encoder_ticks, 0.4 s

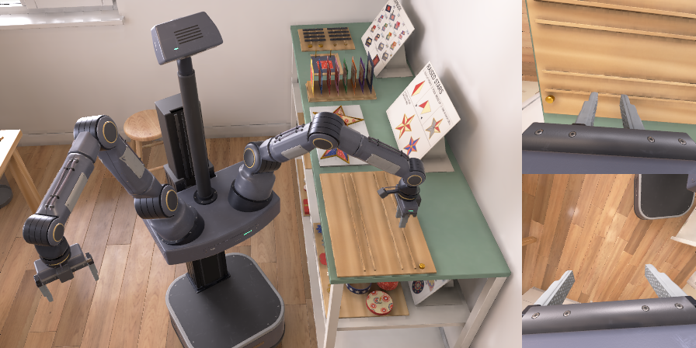R joints 41 -2 -1 86 -15 83 -42, 284 -515 292, 0 0 -100, 0 100 0, 110. L joints 0 43 -57 76 23 63 9, 462 505 98, -1 0 -100, -88 48 0, 34. Torso joints 535. Base. Camera 1176 -437 1355, -64 36 -68, 52 86 -3
2515,2025,2039,3028,1878,2987,1574,110,2053,2542,1402,2916,2315,2762,2150,34,535,0,0,2048

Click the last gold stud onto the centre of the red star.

2515,2024,2039,3029,1878,2985,1574,110,2121,2705,1448,2607,2361,2892,2275,34,536,0,0,2048
